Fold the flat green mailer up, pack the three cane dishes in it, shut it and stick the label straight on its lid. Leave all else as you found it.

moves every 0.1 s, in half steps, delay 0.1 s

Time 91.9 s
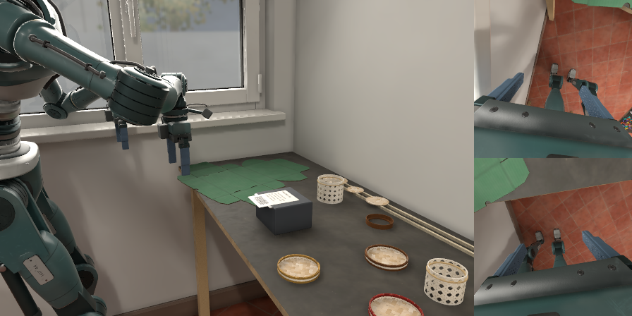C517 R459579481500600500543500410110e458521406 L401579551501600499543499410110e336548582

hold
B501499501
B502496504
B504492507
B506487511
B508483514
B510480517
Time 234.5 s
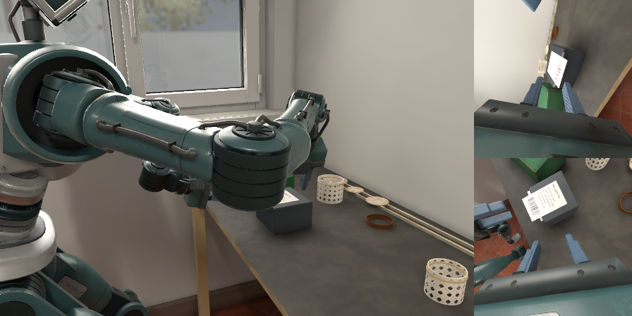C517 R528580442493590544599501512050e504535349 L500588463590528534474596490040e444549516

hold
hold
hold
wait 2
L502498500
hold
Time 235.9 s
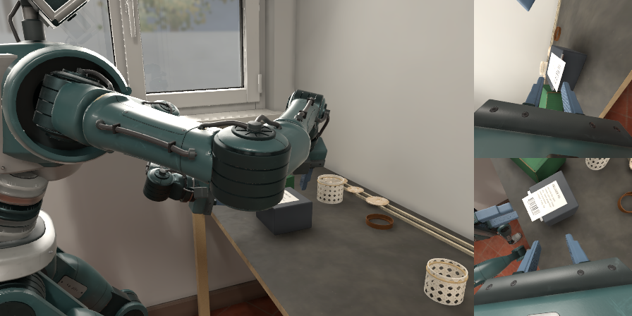C517 R528580442493590544599501512050e504535349 L505593465590527535475596490031e444551515

L530516511500500500495
L525510508
L513504505500500500497
hold
hold
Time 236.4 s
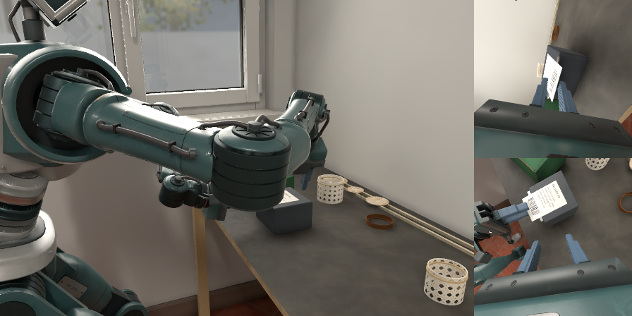C517 R528580442493590544599501512050e504535349 L511596467590527534475596490022e444552515

L500500500500500500495
hold
L500500500500500500495
hold
L500500500500500500497
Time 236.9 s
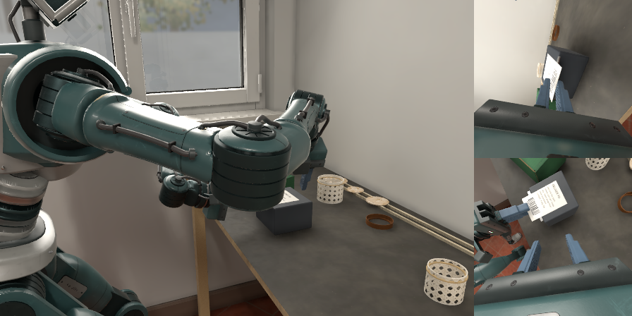C517 R528580442493590544599501512050e504535349 L511596467590527534475596490012e443552515

hold
L500500500500500500497
hold
L500500500500500500497
hold
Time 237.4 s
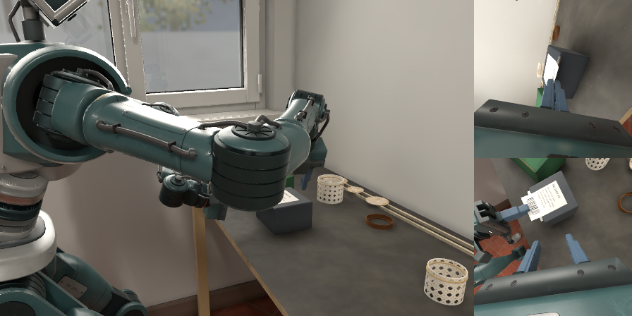C517 R528580442493590544599501512050e504535349 L511595467590526535476597490001e444551515

hold
L481494493e502494500
L461482484500502502500e503490503
L444464476500506502500
L445454481500508500500
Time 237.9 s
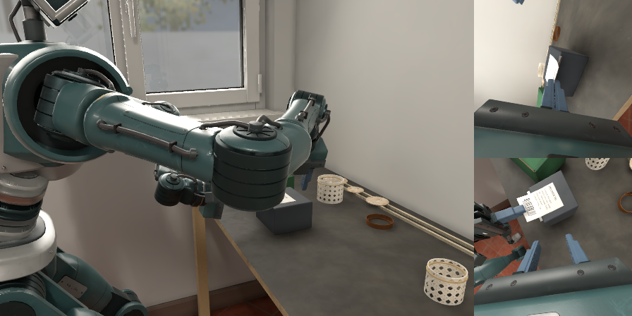C517 R528580442493590544599501512050e504535349 L505592465591526533475596491000e444550516

L451448496500516498500
L460450513501526496500
L482468541499532494500e468438581
L501486564498534491500
L511496573498534489500
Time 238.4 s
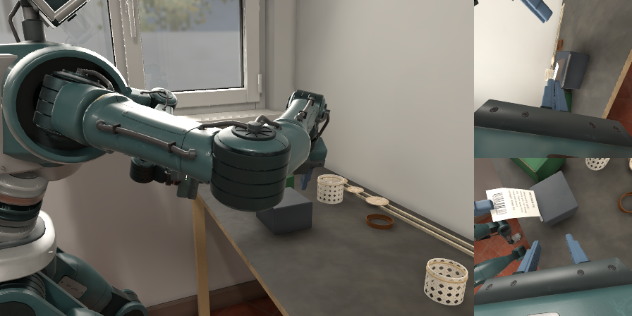C517 R528580442493589544599501512050e504535349 L496581469597523512478597496000e437536534

R501500506500502500479 L515500576498534489500e407474595
R506502534497514503500 L514502578498536489500e383498593
R513506567494524507500 L512502579498536489500e374512579
R516508580494530507500 L512502579500536490500e390508556
R514506578494530507500 L510502577502534492500e417496536
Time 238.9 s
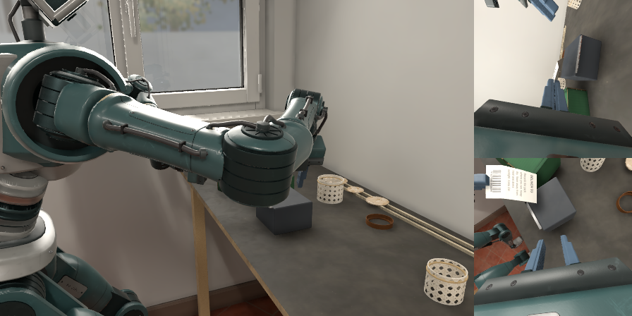C517 R530581452496590542600505500029e509537360 L500581491597512479488599500000e408534556

R514504571496528507500 L510502570503532497500
R512506562496524507500 L509504564502528500500
R512506561497522505500 L510504562503528503500e490474506
R511504564495524505500 L512500562505528505500
R513504567495526505500 L512500562506530508500e531448493
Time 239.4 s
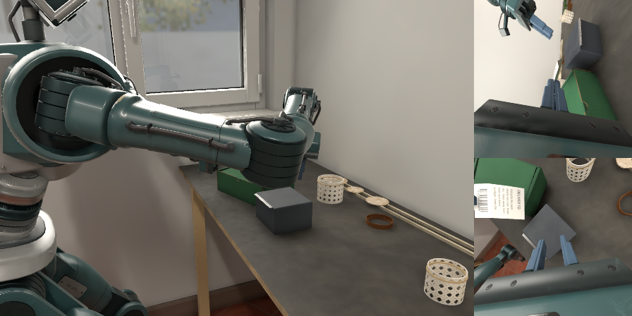C517 R534583471500592539596510475029e513539380 L503581510588512453490599507000e400527560

R514506571496528507500 L513500565506532510500e540458489
R514508578496530507500 L512502571507532514500e545470484
R514506579494530507500 L511502573509534514500e550486479
R511504573494528507500 L510502570507532514500
R508502545497518503500 L506500543504518509500
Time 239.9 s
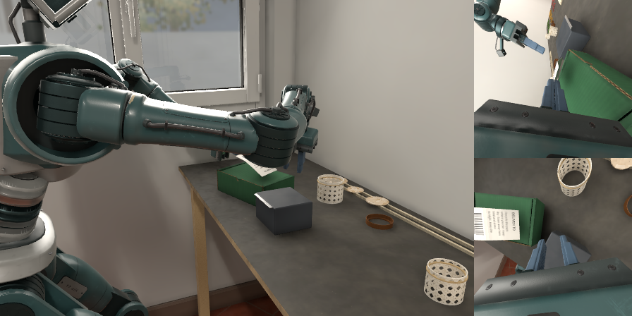C517 R538584491504594533585515449029e512538405 L506581529567524430484597518000e413521554

R503502513
hold
hold
L505510497
R497502505 L505518495
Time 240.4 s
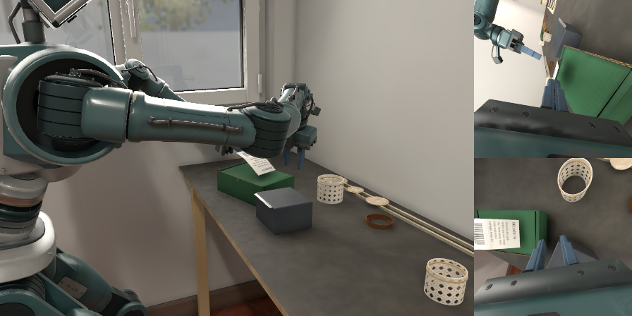C517 R539585495505595532582515444029e511537407 L507581532563527427482596520000e415522554

R476506529499500494500 L500522498
R454510555497502489500 L495522505
R443510566497502489500e481492555 L494522509
R445510567497502487500 L494524509
R445510565497500487500 L494524507
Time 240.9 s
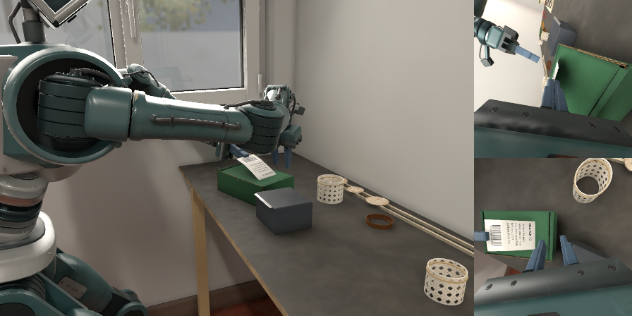C517 R529587507512595530582508443029e507537419 L507587533563526427483596520000e416527553

R446512563497500489500 L492526506
R454518555498502493500 L495524505
R462522544499500496500 L497522503500502500500
R480516524 L498514501
R492504506
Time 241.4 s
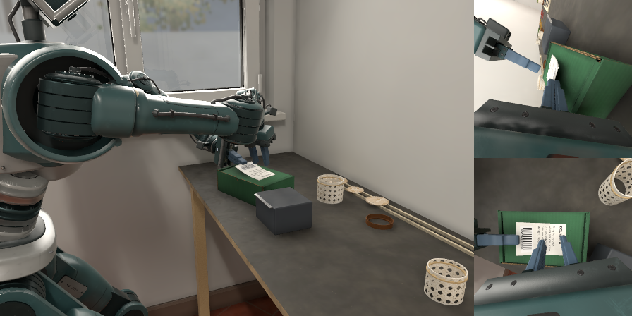C517 R516591522519594528582500443029e499538433 L505594534563526427483596520000e417532552

hold
R500500500
hold
R500502500
R500518500
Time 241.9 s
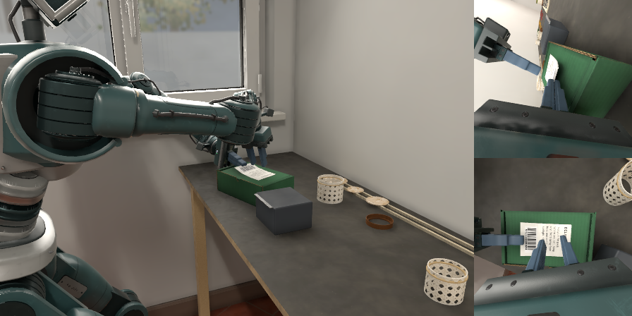C517 R516592522519594528582500443029e499538432 L505594534563526427483596520000e417532552

R499534498
R498536500
R500530500
R500526500
R500522498 L502498500500500500510
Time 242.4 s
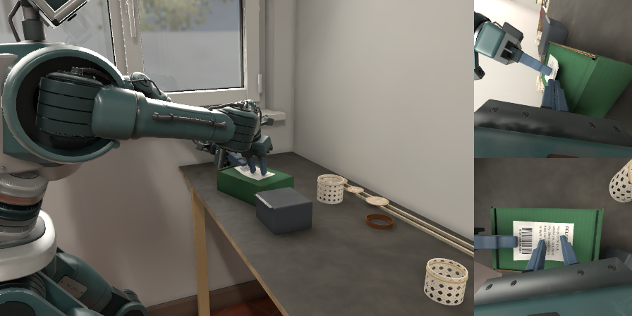C517 R516599522519594529582500443029e498542432 L505594534563527427483596521000e417532552

R500524498 L502494500500500500509
R500522498 L501494502
L499498504
L499500506
L490498514
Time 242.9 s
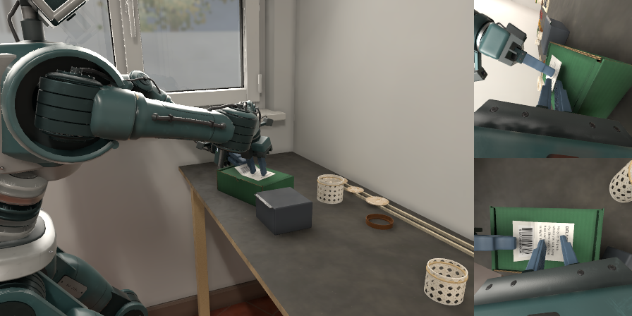C517 R516599522520594529582499443029e498542433 L505593534563527427483596521008e417531552

L482494524
L478494523
R500518500 L477492519498500500511
R498498501 L464482504
R492478508e501482506 L450474486500500500520
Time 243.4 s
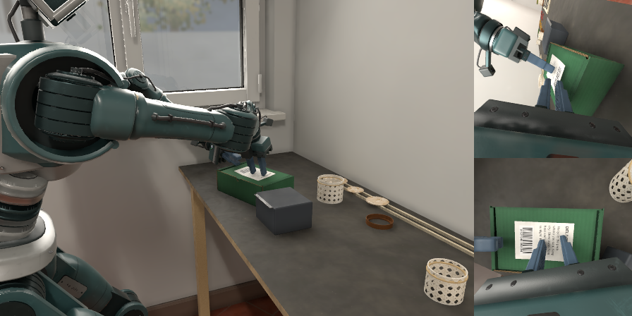C517 R516599522520594528582499443029e498542433 L498590539563526427483596520019e411527556

R475472527e488476526 L442468476
R464484539 L444468476
R472510532 L464482487
R486528517 L489496495
R497532505
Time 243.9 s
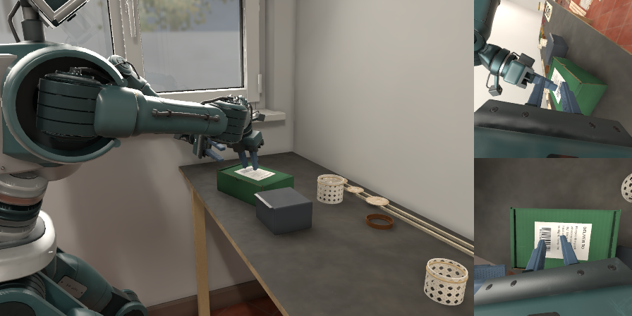C517 R509598529519594528582500443029e492540440 L487584534563527427483596521031e399518560

R500526502
R500522500
L501502502
hold
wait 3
L503504505
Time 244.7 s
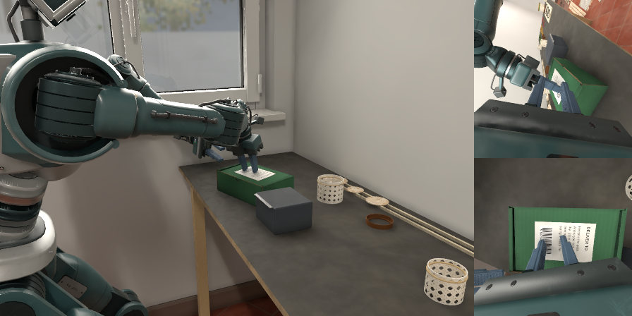C517 R509599530520594528582499443029e492541440 L487584534563527427483596521031e399518560

hold
L503504503
hold
L501502502
R500518500 L498498501500500502540
R500494498 L476484490500500502540
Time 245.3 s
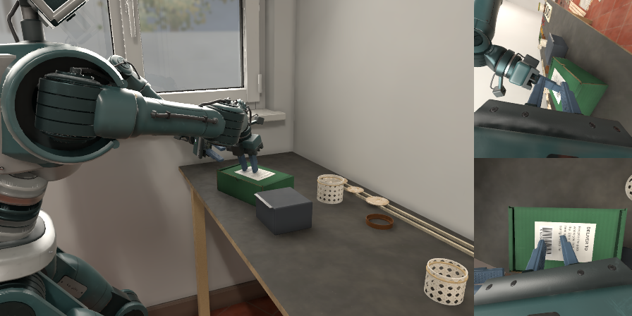C517 R509599530520594528582499443029e492541440 L487584534563527427483596521031e399518560

R504464491500500502540 L452468478498500500540
R516440467501500502540 L441458473498500500540
R527438441503500503540 L439458471
R535448422503500505540 L441460471
R539454415503500505532e557484409 L445462472
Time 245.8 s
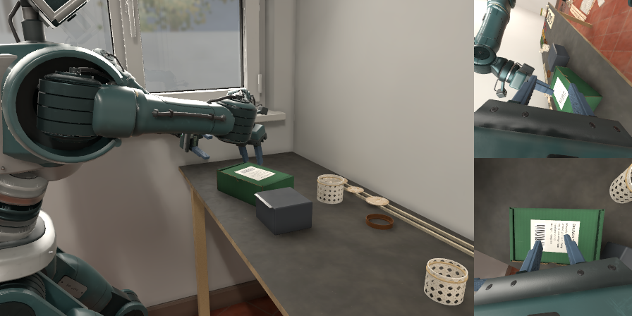C517 R513587520518594529582502443052e503537427 L473575528563527427482596520072e378512562

R540456411503500505500e549482407 L467478482
R541458409503500505500e540488405 L491494494
R540460411503498505500e531488413 L500500500
R541458409501498504500e524488409
R538456410501500504500e517488414 L500500500500500498500
